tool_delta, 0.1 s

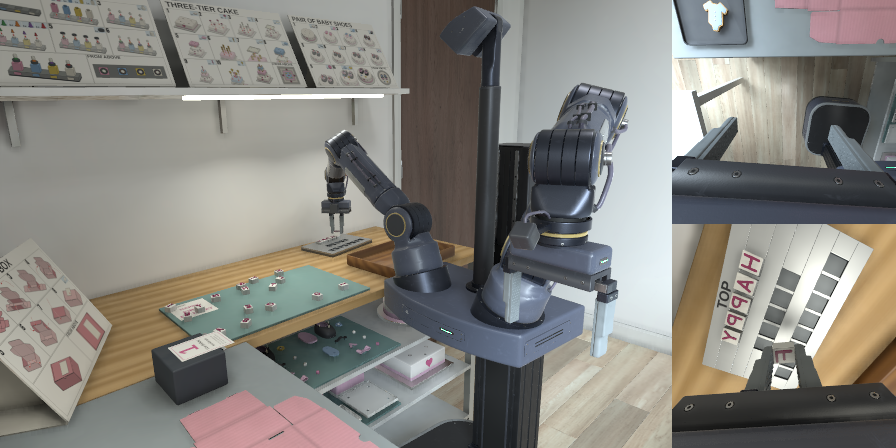R -12 458 1796, 0 100 -1, 97 0 -24, 25. L 274 287 563, 0 100 0, -56 0 83, 110. Base. Camera 1339, -1 23 97, 100 4 0

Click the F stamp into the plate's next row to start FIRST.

R529505505500501519475 L500500500500500500500 B500500500
